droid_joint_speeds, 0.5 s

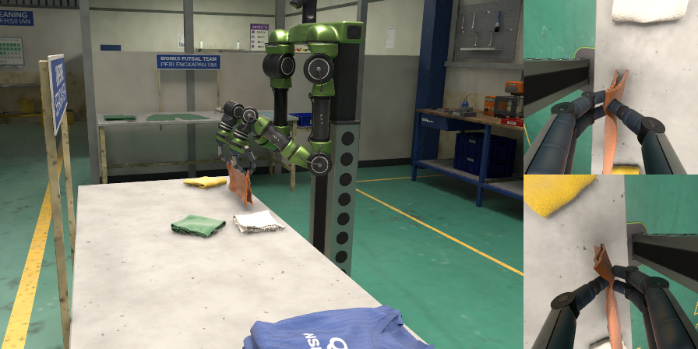R joints -22 -9 137 -10 -105 -161, 342 -118 961, -25 0 -97, -97 1 25, 0, tips 0 -8 145, 12 9 146, -12 7 146. L joints -24 -9 137 -10 -105 -161, 340 111 961, -25 0 -97, 97 0 -25, 0, tips 0 3 145, 12 -11 147, -12 -11 146. Torso joints 646. Base. Camera 934 2051 1441, -31 -92 -23, -95 32 1

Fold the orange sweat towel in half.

[0.13, 0.22, -0.43, 0.12, -0.02, -0.07, 1.00, 0.000, 0.000, 0.000, 0.000, 0.000, 0.000, 0.000, 0.000, 0.000, 0.15, 0.22, -0.43, 0.14, -0.01, -0.08, 1.00, 0.000, 0.000, 0.000, 0.000, 0.000, 0.000, 0.000, 0.000, 0.000, 0.000, 0.000, 0.000, 0.000]
